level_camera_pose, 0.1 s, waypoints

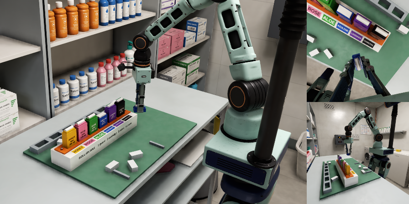R -15 686 1357, -1 100 0, -22 -1 98, 24. Base. Camera 847, 3 44 90, 100 -6 0
R496671589499600500478499598024 B500500500

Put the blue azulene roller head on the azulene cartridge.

R485666587500600500457500590001 B500499500
